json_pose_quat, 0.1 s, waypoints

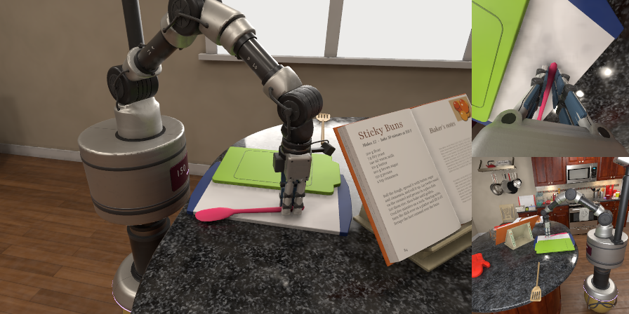R 544 -222 33, -2 6 -100, 30 -95 -6, 16. Camera 576 -896 503, -22 86 -45, 97 24 -1
{"arm": {"position": [0.544, -0.222, 0.033], "rotation": [0.032, -0.988, -0.154, 0.005], "gripper": 0.016}}

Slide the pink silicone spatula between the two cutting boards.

{"arm": {"position": [0.543, -0.222, 0.031], "rotation": [0.034, -0.988, -0.154, -0.003], "gripper": 0.000}}
